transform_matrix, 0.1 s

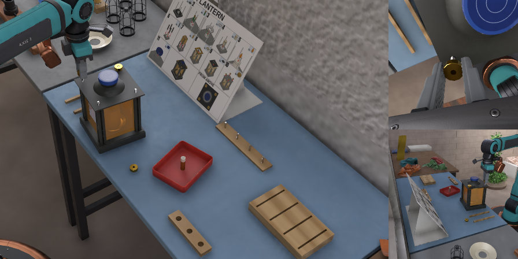R 559 -55 1039, -1 0 -100, -57 -82 0, 22. Base. Camera -427 -956 2105, 63 33 -70, 50 -86 4
matrix: 0.823 -0.568 -0.005 0.559 -0.568 -0.823 -0.001 -0.055 -0.004 0.003 -1.000 1.039; gripper: 0.022
base: 0.000 0.000 0.000

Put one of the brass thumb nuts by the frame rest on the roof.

matrix: 0.828 -0.561 0.001 0.559 -0.561 -0.828 -0.005 -0.054 0.004 0.004 -1.000 1.023; gripper: 0.000
